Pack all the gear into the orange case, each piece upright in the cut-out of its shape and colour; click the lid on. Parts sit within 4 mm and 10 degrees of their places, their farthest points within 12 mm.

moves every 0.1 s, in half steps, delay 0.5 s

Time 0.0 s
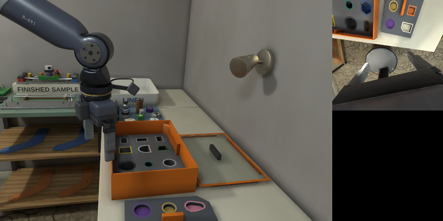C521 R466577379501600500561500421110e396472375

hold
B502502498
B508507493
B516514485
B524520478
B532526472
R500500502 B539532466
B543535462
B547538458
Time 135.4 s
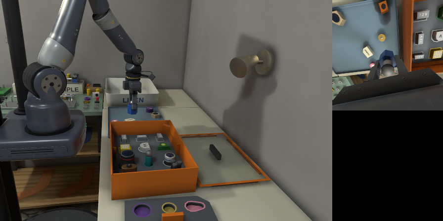C521 R470599513500600501536501407041e432475477

R534504397498504500500
R535504395498504500500
R534502397500506500500
R534502399
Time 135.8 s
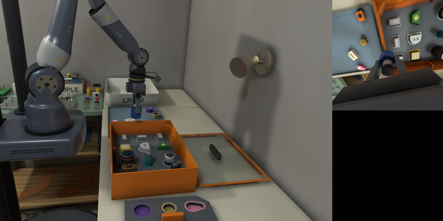C521 R477596491500600501533501406041e431472465

R534504399498504500500
R536504400498504500500
R536504398498506500500
R536508398
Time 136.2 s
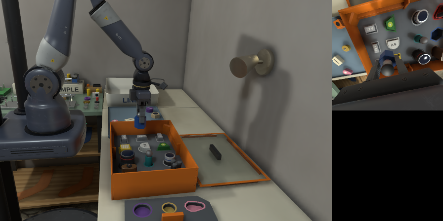C521 R484597468500600500530501405041e434472457

R532522407498504500500
R529542417500504500500
R523558434
R518562451498502500500
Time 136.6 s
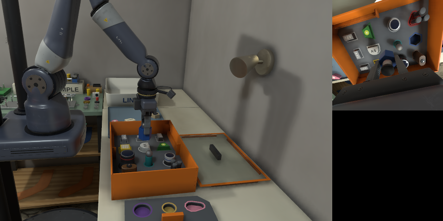C521 R490598446500600501526501404041e438473448

R512550470
R506536485
R501520494
R499510498
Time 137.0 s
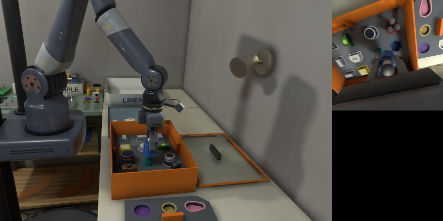C521 R497603426500600501523501403041e447478438

R499504498
hold
hold
hold
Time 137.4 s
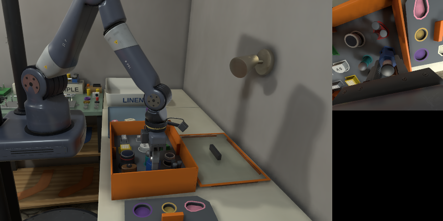C521 R500614418500600500522500402041e456485432

hold
R500498502
R497498503
hold
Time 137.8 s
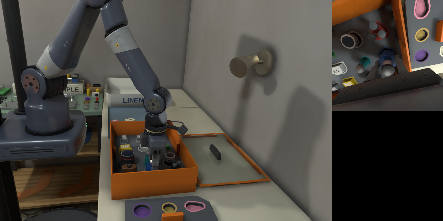C521 R500616418500600500522500402041e457486432

hold
R500498500
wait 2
R500502500
R500506500
R500508500
R498508500
R498508500
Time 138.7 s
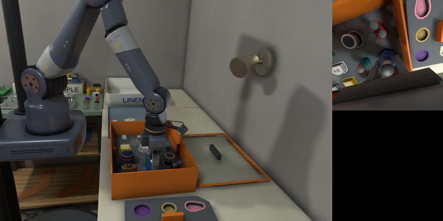C521 R500616418500600500522500402041e457486432

R498508500
R500506500
R500508500
R498508500
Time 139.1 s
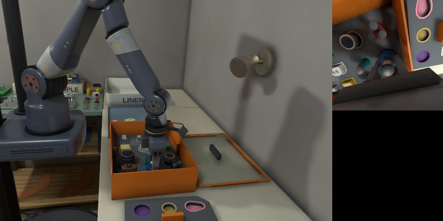C521 R500617418500600500522500402041e458487432

R498508500
R498508500
R500508500
R500508500
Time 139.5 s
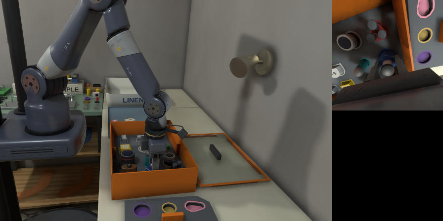C521 R500619418500600500522500402041e459488431

R498508500
R498508500
R498508500
R500506500
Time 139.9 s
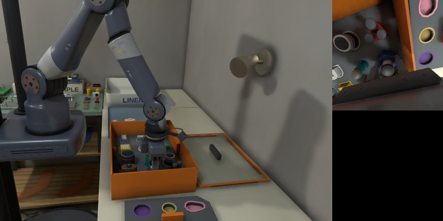C521 R500622418500600500522500402041e461490431

R500502500
hold
hold
R498500500500500500511
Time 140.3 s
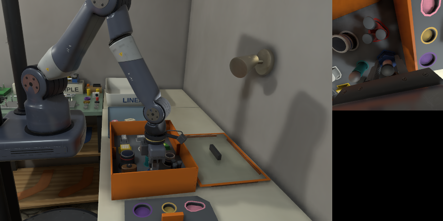C521 R500624418500600500522500402041e462491430

hold
hold
hold
R500492502
R500478502
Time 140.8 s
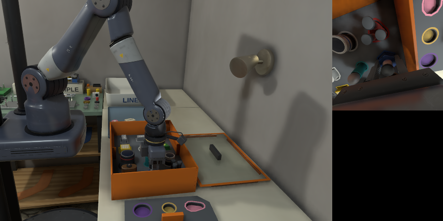C521 R500625418500600500522500402041e463492430

R500454498
R499432496
R503426488
R508434475500502500500
